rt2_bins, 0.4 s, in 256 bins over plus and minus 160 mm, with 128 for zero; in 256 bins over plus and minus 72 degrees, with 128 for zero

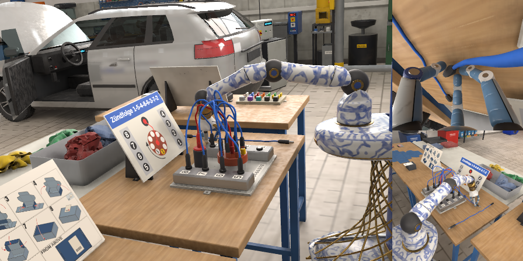R 699 -123 843, -1 -36 -93, 91 38 -15, 22, tips 0 -34 147, 10 6 147, -10 6 147. Base. Camera 550 1780 1496, 10 -95 -30, -99 -8 -9

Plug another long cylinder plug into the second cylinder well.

0 128 128 128 128 128 128 255 128 132 128 125 126 128 130 127 127 128 128 128
